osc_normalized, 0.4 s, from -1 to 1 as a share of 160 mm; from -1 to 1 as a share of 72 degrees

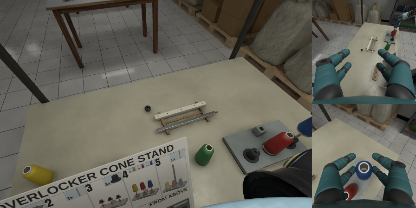R 195 -629 220, 46 -59 -66, -79 -62 0, 36, tips 19 -26 131, 19 26 131, -19 26 131, -19 -27 131. L 409 181 438, 28 -82 -49, -95 -31 -3, 62, tips 19 39 131, 19 -39 131, -19 -39 131, -19 39 131. Base. Camera 123 -27 603, 59 -22 -78, -35 -94 0

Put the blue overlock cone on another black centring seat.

[-0.003, 0.007, -0.323, 0.000, 0.000, 0.000, 0.35, 0.000, 0.000, 0.000, 0.000, 0.000, 0.000, 0.000, -0.004, -0.006, 0.000, 0.000, 0.000, 0.000, 0.000, 0.000, 0.000, 0.000, 0.000, -0.11, 0.000, 0.000, 0.000, 0.000, 0.000, 0.000, 0.000, 0.000, 0.000, 0.000, 0.000, 0.000, 0.000, 0.000, 0.000]
